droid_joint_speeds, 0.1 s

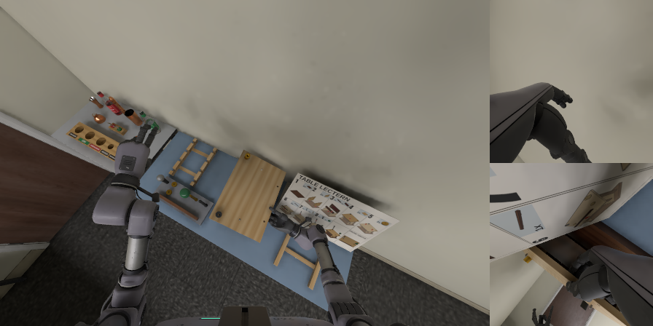R joints -15 12 70 127 -70 49, 319 -125 148, 40 60 69, 40 56 -72, 11, tips 16 51 121, 23 77 125, 5 77 124, -12 43 56, -28 40 51. L joints -12 20 138 -1 -39 0, 487 316 455, 76 17 -62, -64 30 -70, 96, tips 15 12 123, 26 -106 124, 5 -106 126, -11 -40 67, -27 -37 61. Torso joints 626. Base. Head 0 67. Camera 218 0 935, 39 0 -92, 0 -100 0

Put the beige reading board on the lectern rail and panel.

[-0.11, 0.02, 0.24, -0.18, 0.24, 0.17, 1.00, -0.021, -0.070, 0.100, 0.011, 0.056, 0.029, 0.000, 0.052, 0.023, 0.000, 0.000, 0.000, 0.000, 0.000, 0.000, -0.06, -0.02, 0.01, -0.03, 0.05, 0.00, 0.00, -0.002, -0.014, -0.001, -0.011, 0.051, 0.005, 0.000, 0.022, -0.010, 0.000, 0.000, 0.000, 0.000, 0.000, 0.000, 0.000, 0.000, 0.000, 0.00, 0.00, 0.00]
